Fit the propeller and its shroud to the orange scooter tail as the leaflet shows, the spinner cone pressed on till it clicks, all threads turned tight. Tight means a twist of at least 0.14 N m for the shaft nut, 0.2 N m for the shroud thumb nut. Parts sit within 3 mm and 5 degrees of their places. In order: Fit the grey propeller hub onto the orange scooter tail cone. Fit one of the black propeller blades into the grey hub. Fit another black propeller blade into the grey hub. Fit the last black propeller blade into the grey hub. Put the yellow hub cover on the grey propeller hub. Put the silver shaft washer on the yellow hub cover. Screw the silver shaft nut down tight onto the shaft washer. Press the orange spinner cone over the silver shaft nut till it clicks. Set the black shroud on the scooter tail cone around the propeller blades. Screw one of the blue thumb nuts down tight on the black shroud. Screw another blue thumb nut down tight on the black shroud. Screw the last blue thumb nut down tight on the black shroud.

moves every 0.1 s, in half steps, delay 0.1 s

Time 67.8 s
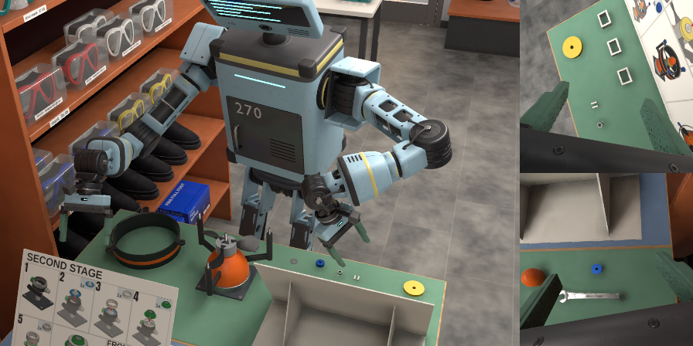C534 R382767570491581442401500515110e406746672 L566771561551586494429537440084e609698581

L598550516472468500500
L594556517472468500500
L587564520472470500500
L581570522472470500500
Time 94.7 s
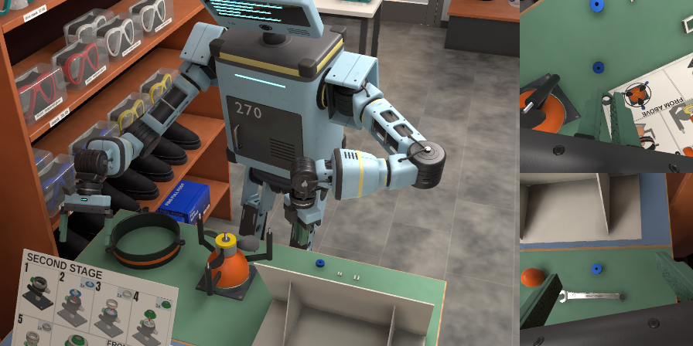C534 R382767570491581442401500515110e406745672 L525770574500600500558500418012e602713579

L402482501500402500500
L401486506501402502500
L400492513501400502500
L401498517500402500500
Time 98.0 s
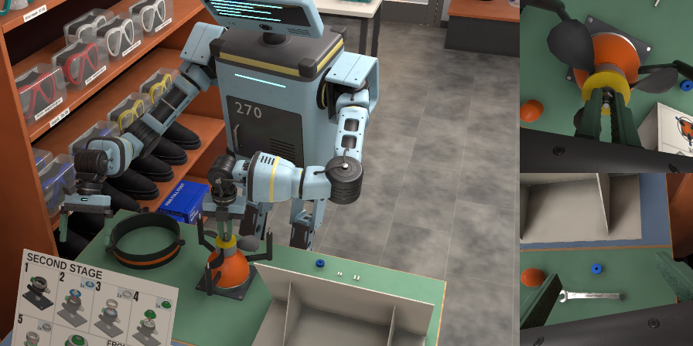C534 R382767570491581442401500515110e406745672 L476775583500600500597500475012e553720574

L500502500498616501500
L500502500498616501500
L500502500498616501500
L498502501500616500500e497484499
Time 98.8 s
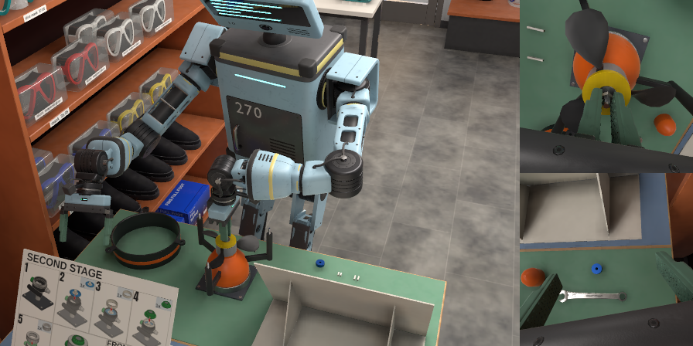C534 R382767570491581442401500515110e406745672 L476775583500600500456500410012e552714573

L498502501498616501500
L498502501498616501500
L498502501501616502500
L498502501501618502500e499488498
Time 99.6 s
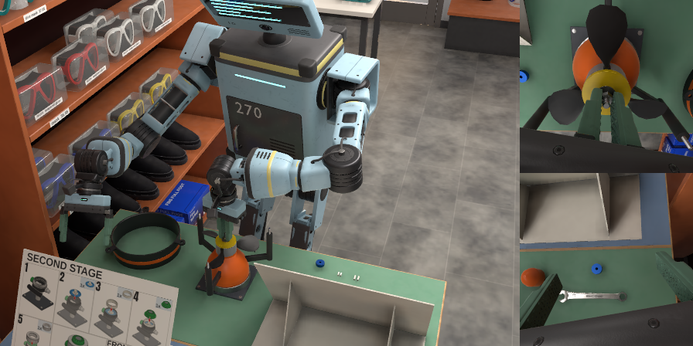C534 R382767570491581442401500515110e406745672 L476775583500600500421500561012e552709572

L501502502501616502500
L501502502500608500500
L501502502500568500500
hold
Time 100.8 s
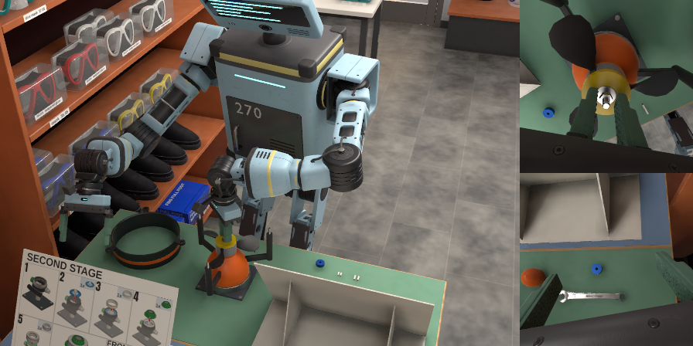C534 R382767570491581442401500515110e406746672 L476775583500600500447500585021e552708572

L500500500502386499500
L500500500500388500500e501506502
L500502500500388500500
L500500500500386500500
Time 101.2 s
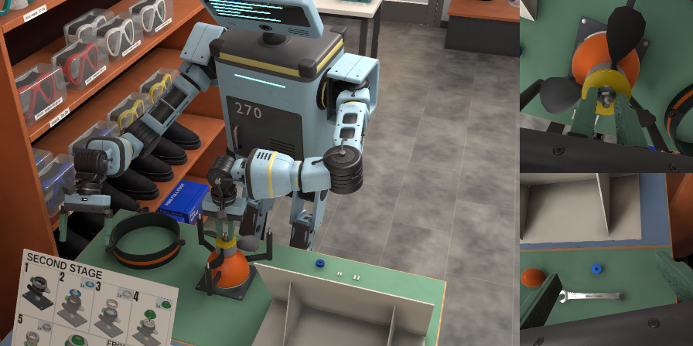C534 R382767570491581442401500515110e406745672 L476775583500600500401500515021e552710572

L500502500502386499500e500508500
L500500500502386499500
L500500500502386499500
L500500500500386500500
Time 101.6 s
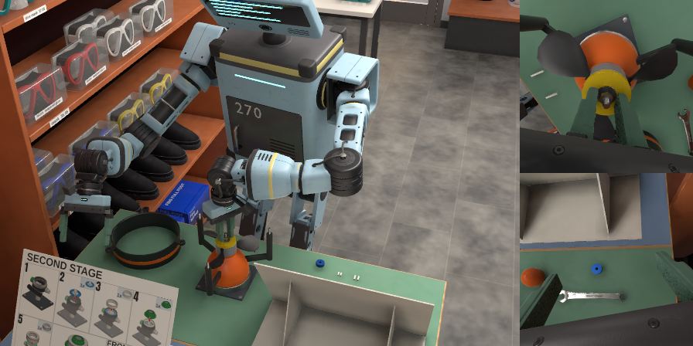C534 R382767570491581442401500515110e406746672 L476775583500600500425500434021e552712572

L500500500500388500500e501506502
L500500500502388499500
L500500500502386499500
L500502500502386499500
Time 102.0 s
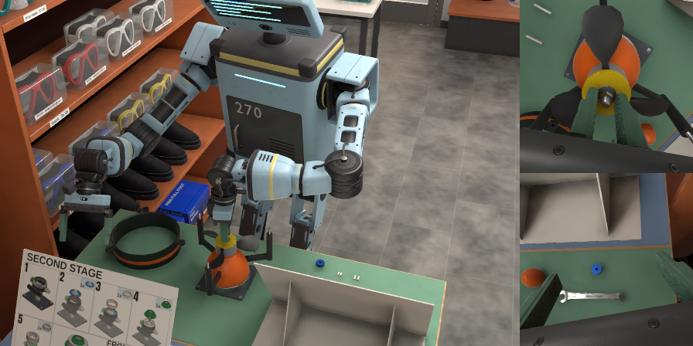C534 R382767570491581442401500515110e406745672 L476775583500600500502500400021e553714573

L500500500500386500500e500508500
L500500500500386500500
L500500500502388499500
L500500500502388499500
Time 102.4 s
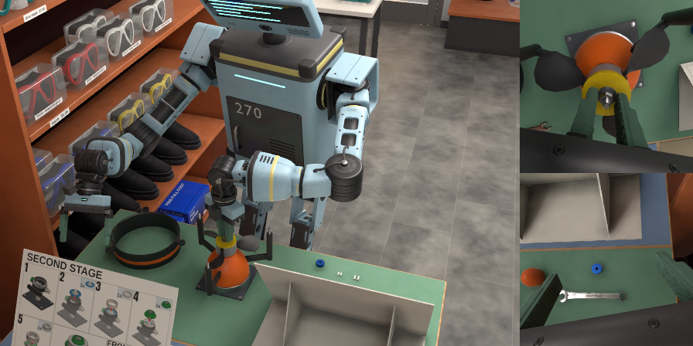C534 R382767570491581442401500515110e406746672 L476775583500600500578500437021e553717573

L500500500500386500500e500510504
L500500500500386500500
L500500500502388499500
L500504500502394499479
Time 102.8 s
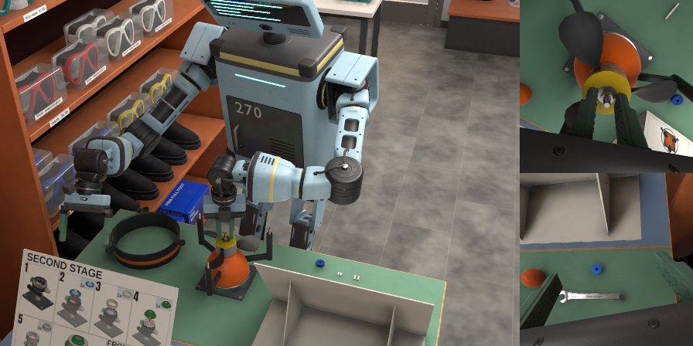C534 R382767570491581442401500515110e406745672 L476775583500600500598500518021e553720574

L499500498500434500500
L500500500500478500500
hold
L500500500500508500500
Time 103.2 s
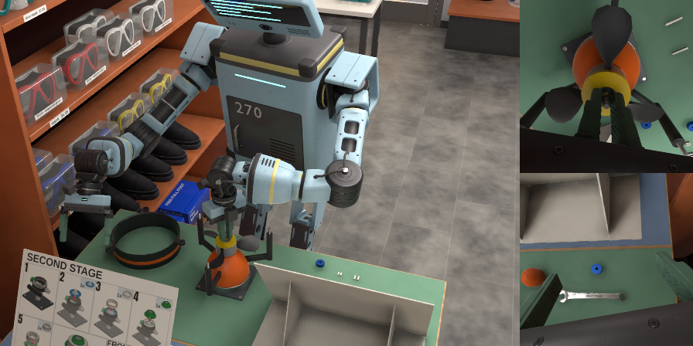C534 R382767570491581442401500515110e406745672 L476775583500600500583500555012e553723575

L500500500498550501500e502486495
L500500500498592501500
L500500500500610500500
L500500500500614500500
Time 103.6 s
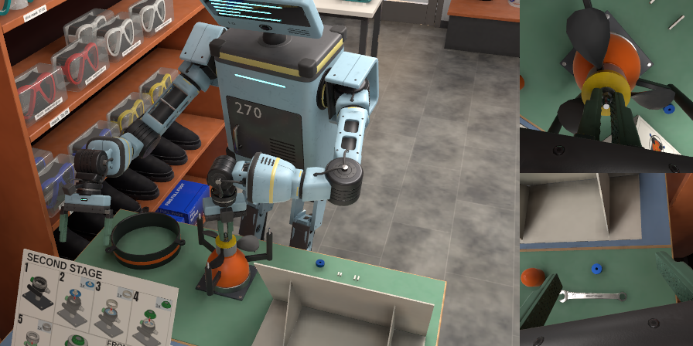C534 R382767570491581442401500515110e406745672 L476775583500600500599500511012e553721574

L500500500500616500500e500480496
L500500500500616500500
L500500500498616501500
L500500500499616503500
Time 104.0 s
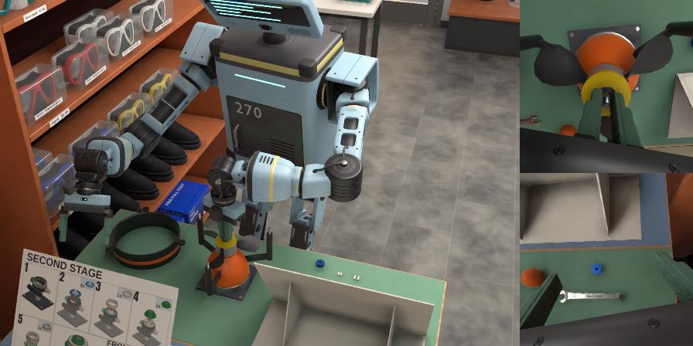C534 R382767570491581442401500515110e406745672 L476775583500600500572500431012e553717573

L500500500500614500500e500484496
L500500500500614500500
L500500500498614501500
L500500500498616501500
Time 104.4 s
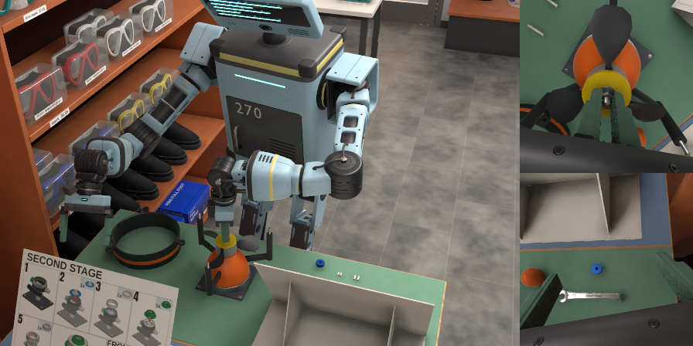C534 R382767570491581442401500515110e406746672 L476775583500600500493500400012e553715573

L500500500500616500500e497484499
L500500500498616501500
L500500500498614501500
L500500500498614501500
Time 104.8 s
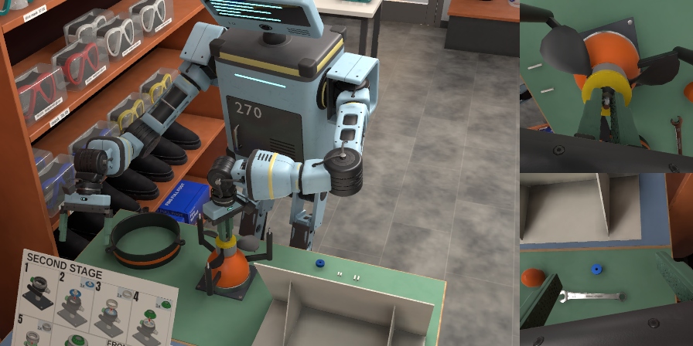C534 R382767570491581442401500515110e406745672 L476775583500600500418500443012e552712572

L500500500498616501500e499486496
L500500500498616501500
L500500500498614501500
L500500500500614500500
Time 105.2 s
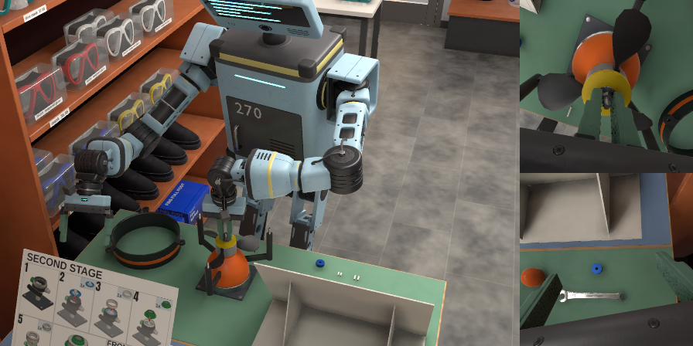C534 R382767570491581442401500515110e406746672 L476775583500600500404500526012e552710572

L498500501500616500500e498488501
L498500501498616501500
L498500501501614502500
L498500501501606502500
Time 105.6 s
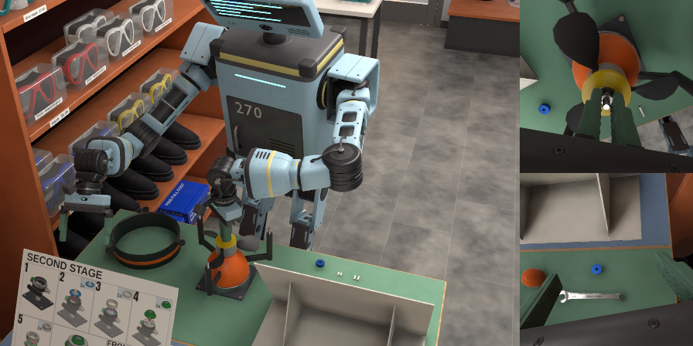C534 R382767570491581442401500515110e406745672 L476775583500600500459500591012e551708572

L498500501500568500500
Le499492498
hold
L498500501501500502500
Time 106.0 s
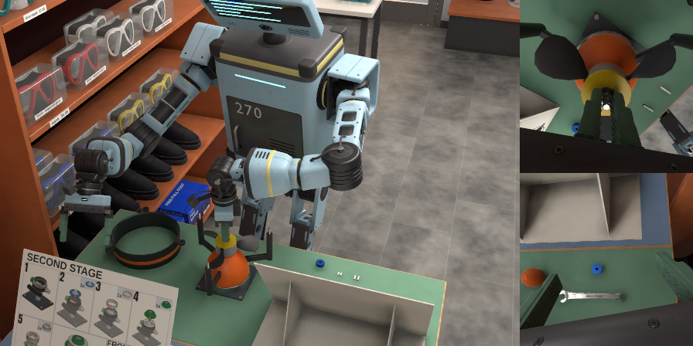C534 R382767570491581442401500515110e406746672 L476775583501600500498500600012e551707572

hold
hold
L498500501500494500510
L498500501500484500509
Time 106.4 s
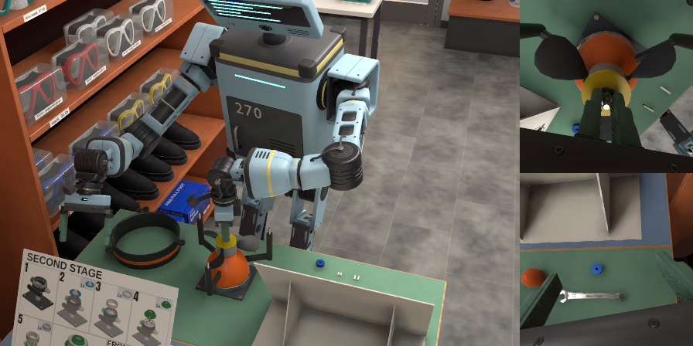C534 R382767570491581442401500515110e406746672 L476775583500600500498500600012e551707572

L500500500500446500500
L502500499500406500500
L502500499500390500500
L500500500500388500500e503504501
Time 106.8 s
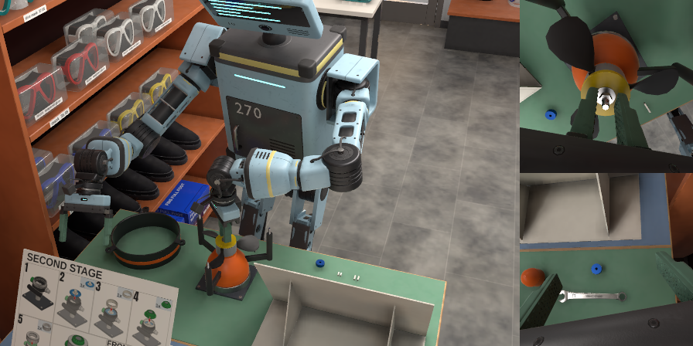C534 R382767570491581442401500515110e406746672 L476775583500600500450500587021e551708572

L500500500500386500500
L498500501500386500500
L500502500502386499500e502508499
L500500500502386499500
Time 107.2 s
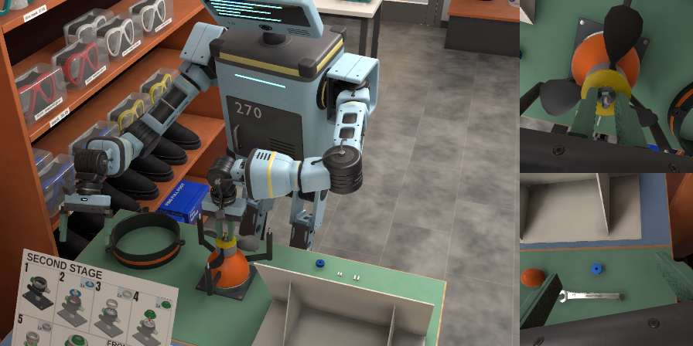C534 R382767570491581442401500515110e406745672 L476776583500600500402500518021e552710572

L500498500500386500500
L500498500500388500500
L500500500502388499500e501506502
L500502500502386499500
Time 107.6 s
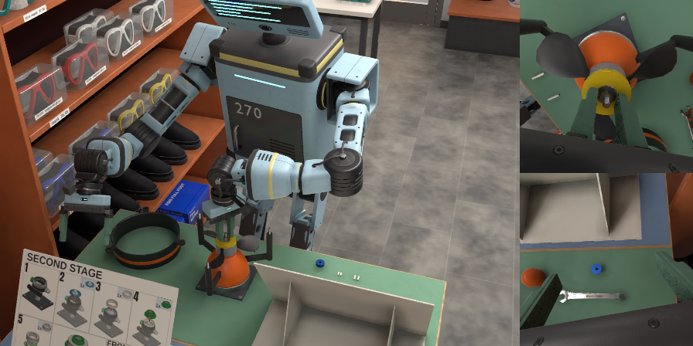C534 R382767570491581442401500515110e406746672 L476775583500600500422500437021e552712572

L500500500500386500500
L500500500500388500500
L500500500502386499500e501506502
L500500500502386499500
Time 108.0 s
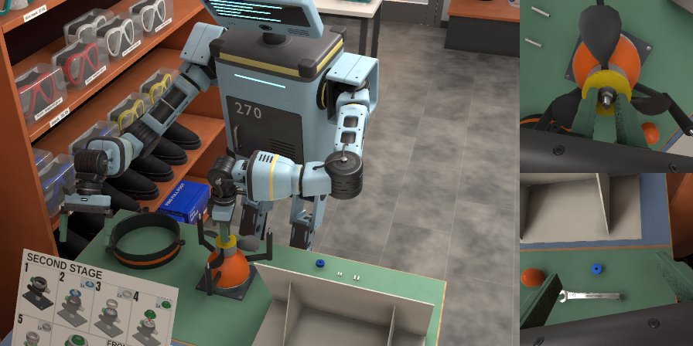C534 R382767570491581442401500515110e406746672 L476775583499600500498500400021e553715573

L500500500502386499500
L500502500502388499500
L500500500500388500500
L500498500500386500500e500508500
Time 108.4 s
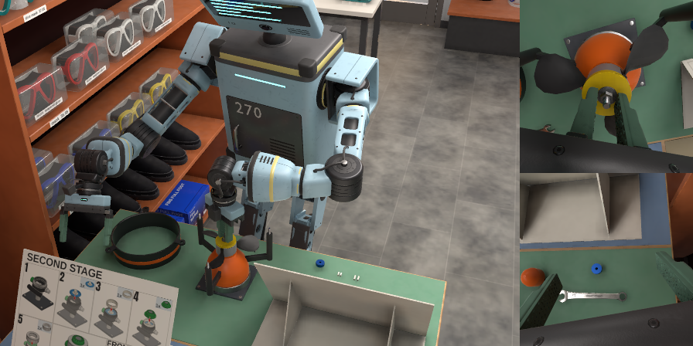C534 R382767570491581442401500515110e406745672 L476775583500600500575500433021e553717573

L500500500502386499500
L500500500502386499500
L500500500500386500500
L500500500500396500479e500510504
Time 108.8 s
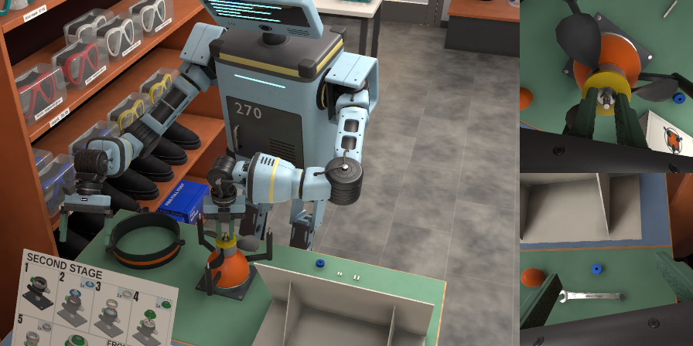C534 R382767570491581442401500515110e406746672 L476775583500600500599500514021e553720574

L500500500500436500500
L500500500500478500500
hold
L499500498500508500500
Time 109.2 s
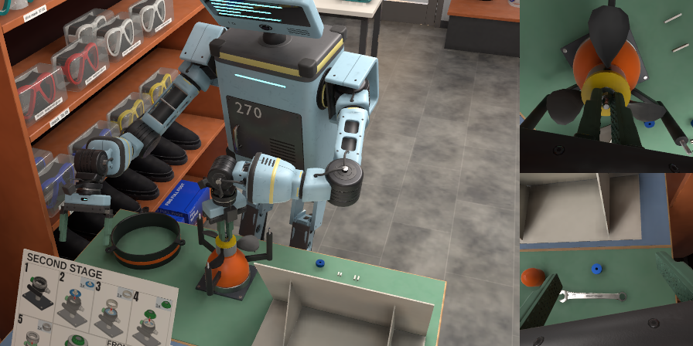C534 R382767570491581442401500515110e406745672 L476775583500600500586500552012e553722574

L500500500500548500500
L500500500500592500500
L500500500500610500500e500482496
L500500500498614501500
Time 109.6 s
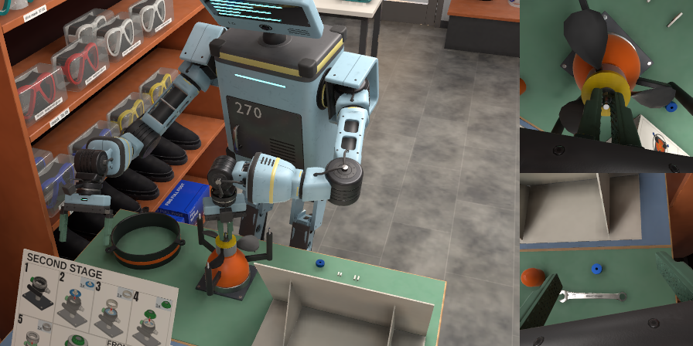C534 R382767570491581442401500515110e406745672 L476775583500600500600500507012e553721574

L499500498498614501500
L500500500498614501500
L500500500498614501500e500482496
L500500500500614500500
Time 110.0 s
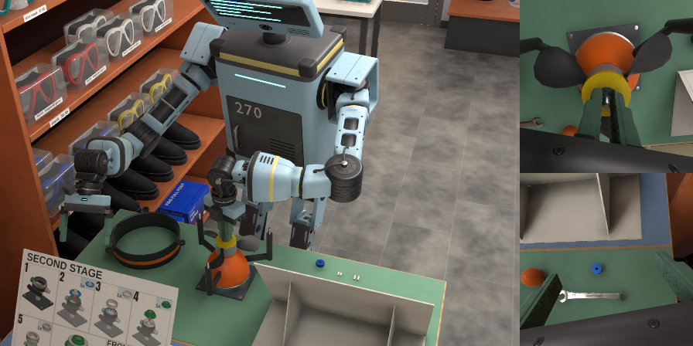C534 R382767570491581442401500515110e406745672 L476775583500600500570500428012e553718573

L498500501500614500500
L498500501498614501500
L498500501498614501500e499486496
L498500501500614500500
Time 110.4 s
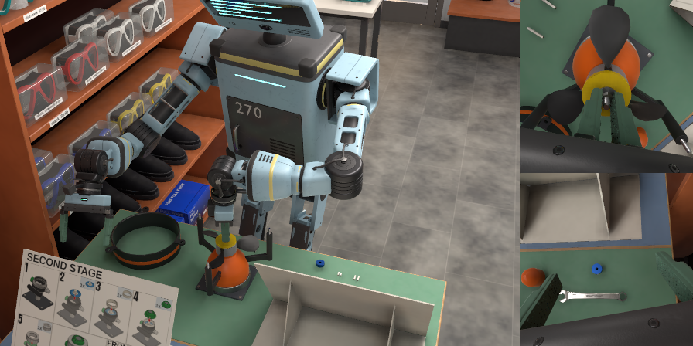C534 R382767570491581442401500515110e406745672 L476775583500600500490500401012e553715573

L498500501500614500500
L498500501500614500500e499488498
L498500501501614502500
L498500501499614503500
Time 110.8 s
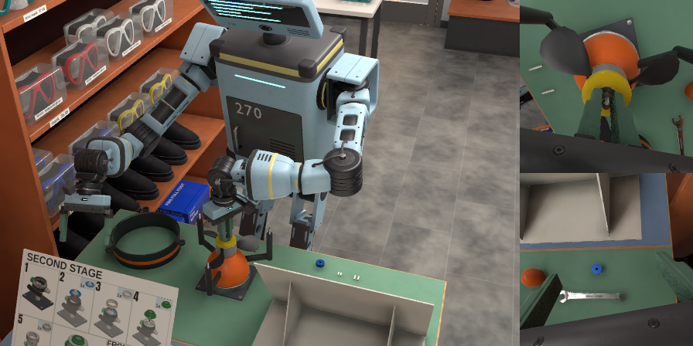C534 R382767570491581442401500515110e406746672 L476775583500600500418500443012e552712572

L498500501498614501500e500488500
L498500501498614501500
L499500503500614500500
L499500503500614500500e499490498
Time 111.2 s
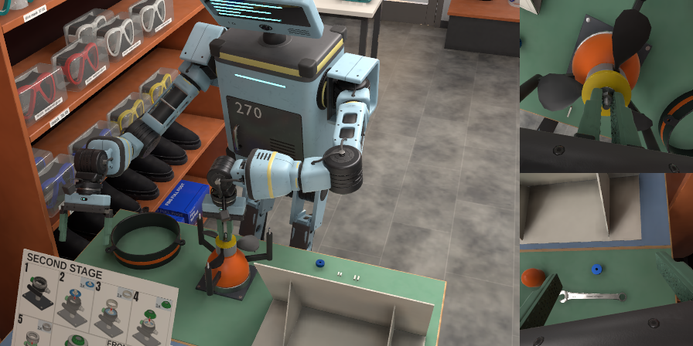C534 R382767570491581442401500515110e406745672 L476775583500600500404500527012e552710572

L499500503500614500500
L501500502501614502500
L501500502501614502500e502492499
L501500502500608500500
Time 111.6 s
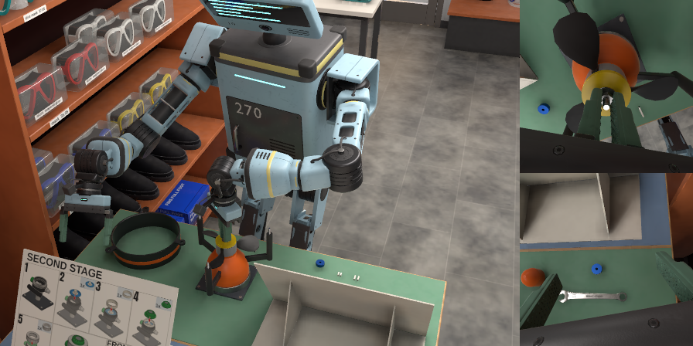C534 R382767570491581442401500515110e406746672 L476775583500600500458500591012e552709572

L500500500500568500500
hold
hold
hold
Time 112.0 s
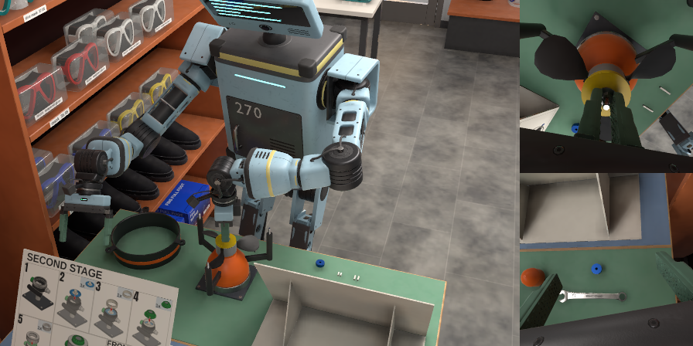C534 R382767570491581442401500515110e406745672 L476775583500600500498500600012e551708572

L500500500500496500510
L500500500500486500509
L500500500500446500500
L500500500500406500500e502502499
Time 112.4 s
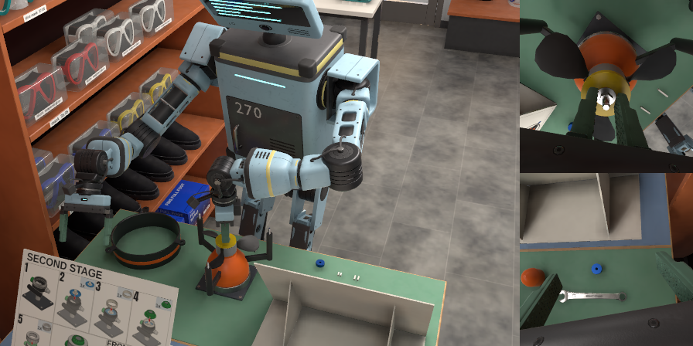C534 R382767570491581442401500515110e406745672 L476775583500600500488500599021e551708572

L500500500500390500500
L500500500500388500500
L500500500500388500500
L500500500502386499500e501506502
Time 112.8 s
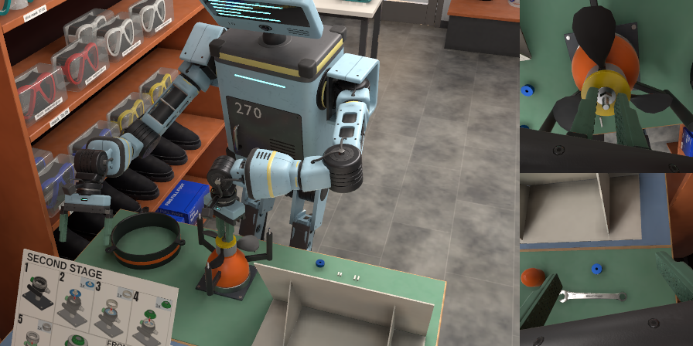C534 R382767570491581442401500515110e406746672 L476775583500600500418500558021e552709572

L500500500502386499500
L500500500500386500500
L500502500500386500500e500508500
L500500500502386499500
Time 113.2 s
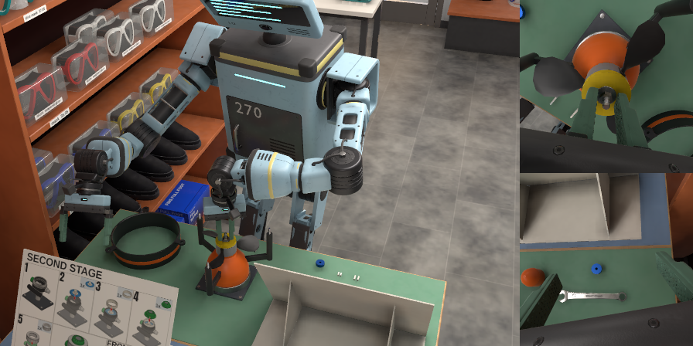C534 R382767570491581442401500515110e406745672 L476776583500600500403500475021e552711572

L500500500502386499500
L500500500502388499500
L500500500500388500500e501506502
L500500500500386500500
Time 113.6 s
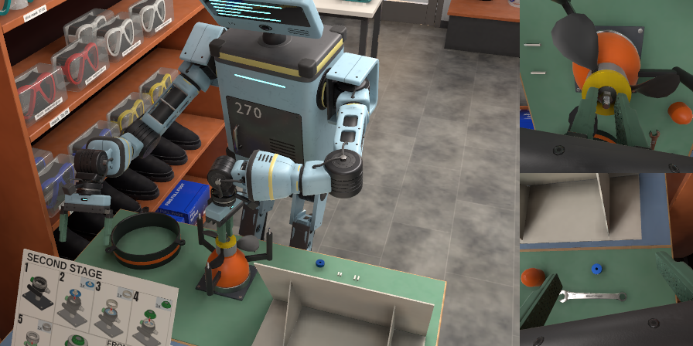C534 R382767570491581442401500515110e406745672 L476775583500600500456500410021e552714572

L500500500502386499500
L500502500502388499500
L500500500502386499500e500508500
L500500500500386500500
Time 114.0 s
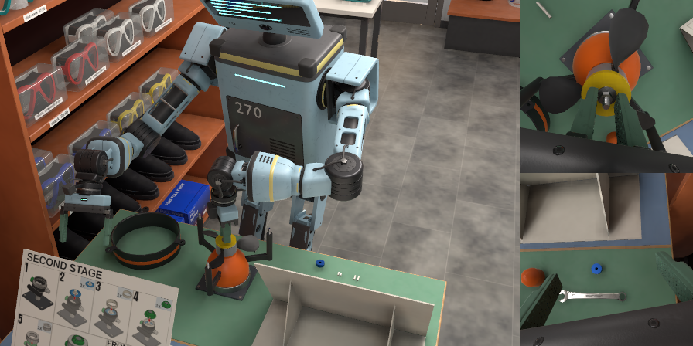C534 R382767570491581442401500515110e406745672 L476776583500600500540500408021e553716573

L500500500500386500500
L500500500502388499500
L500500500502388499500e499510503
L500500500500386500500
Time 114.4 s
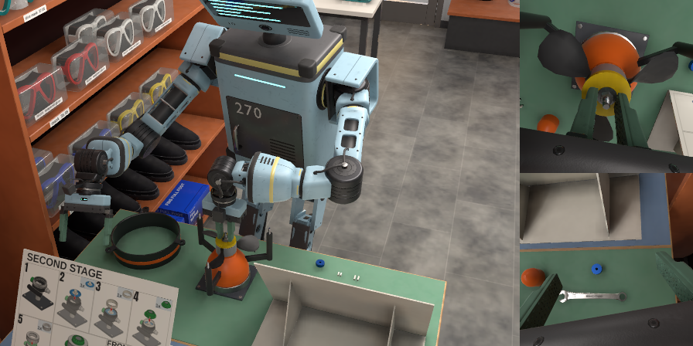C534 R382767570491581442401500515110e406746672 L476776583500600500596500471021e553719573

L500500500500386500500
L500500500502394499479
L500500500500436500500
L500500500500478500500
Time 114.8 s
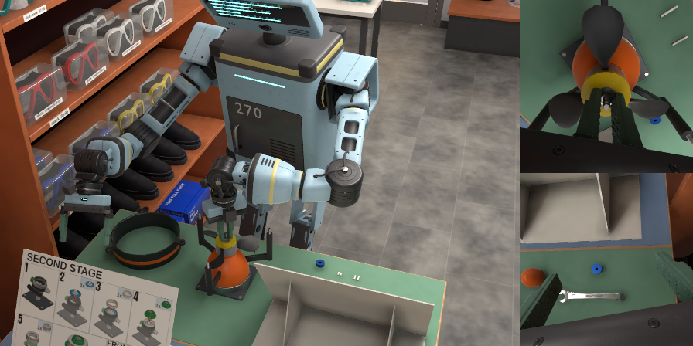C534 R382767570491581442401500515110e406746672 L476775583500600500587500549012e553722574

hold
L500500500500508500500
L500500500498550501500e500486496
L500500500498592501500
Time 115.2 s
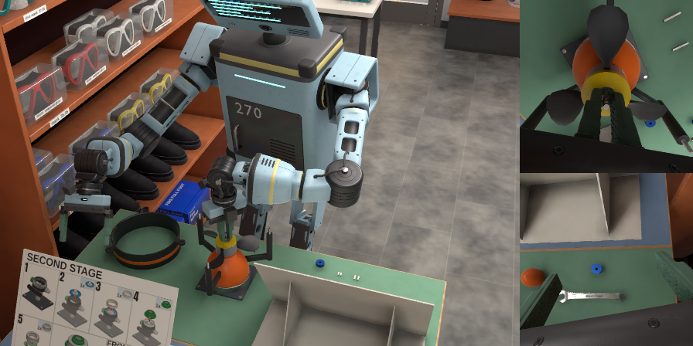C534 R382767570491581442401500515110e406746672 L476775583500600500589500546012e553722574

L500500500500610500500
L500500500500614500500e499482496
L500500500500614500500
L500500500498614501500
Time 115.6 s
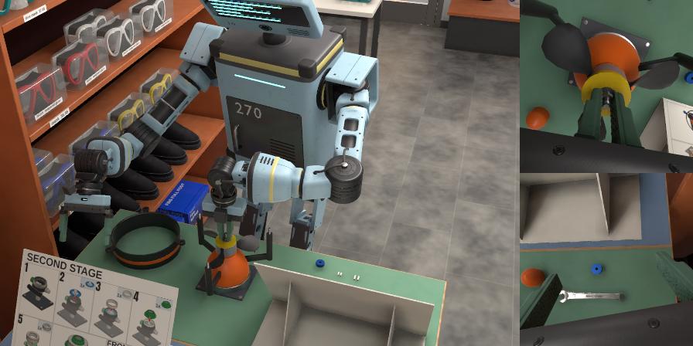C534 R382767570491581442401500515110e406746672 L476775583500600500594500465012e553719573

L500500500498614501500
L500500500500614500500e499484496
L500500500500614500500
L500500500498614501500
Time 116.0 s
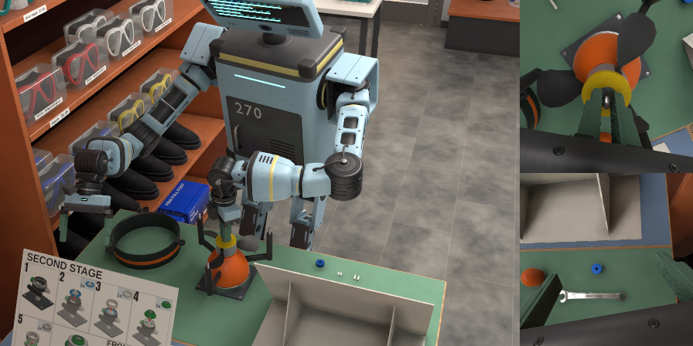C534 R382767570491581442401500515110e406746672 L476776583500600500533500406012e553716573

L500500500498614501500e499486498
L500500500498616501500
L500500500498614501500
L500500500498614501500
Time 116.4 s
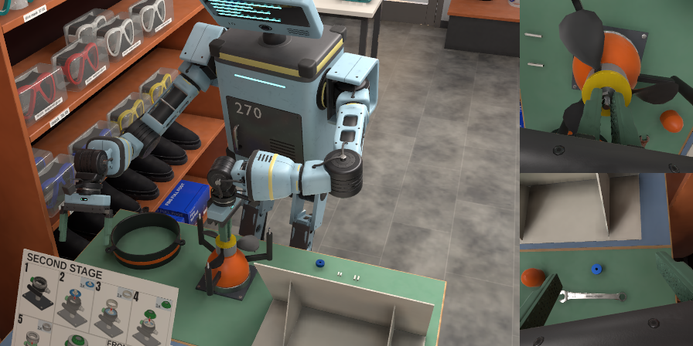C534 R382767570491581442401500515110e406745672 L476776583500600500449500414012e552713572

L500500500498614501500e497486499
L500500500498614501500
L500500500498614501500
L500500500498614501500
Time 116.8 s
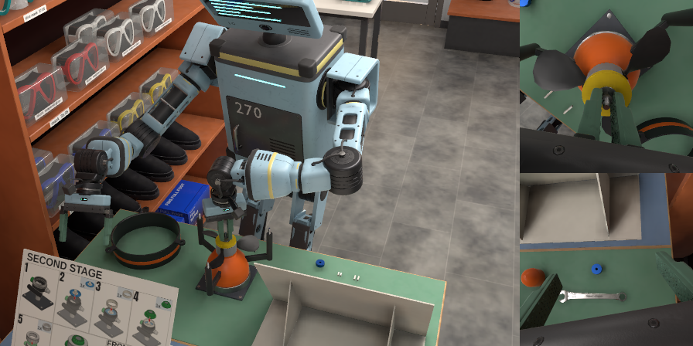C534 R382767570491581442401500515110e406745672 L476776583500600500401500484012e552711572

L500500500500614500500e499488498
L498500501500614500500
L498500501501614502500
L498500501501614502500e500490500
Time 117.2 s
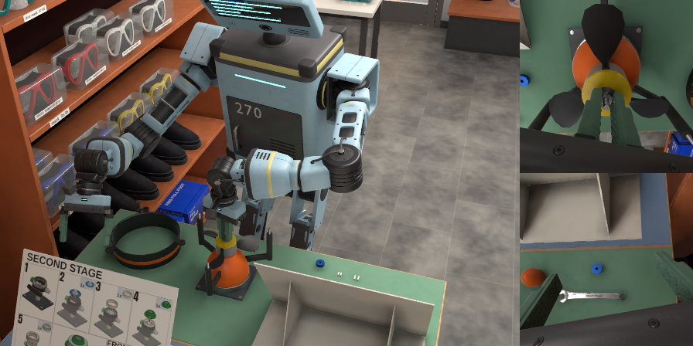C534 R382767570491581442401500515110e406746672 L476776583500600500424500565012e552709572

L498500501499616503500
L498500501499608503500
L498500501500566500500
L498500501500522500500
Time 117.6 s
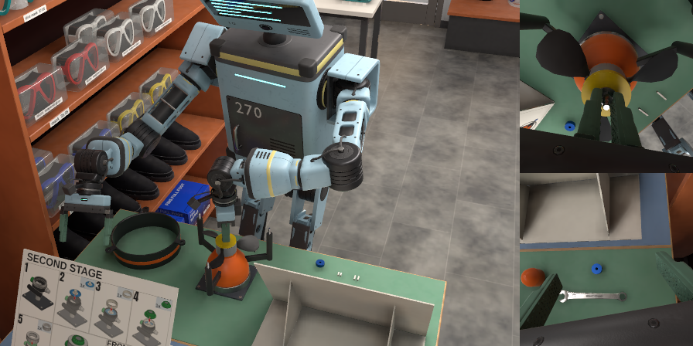C534 R382767570491581442401500515110e406745672 L476776583500600500494500600012e552708572

hold
hold
L498500501500496500510
L498500501500484500509
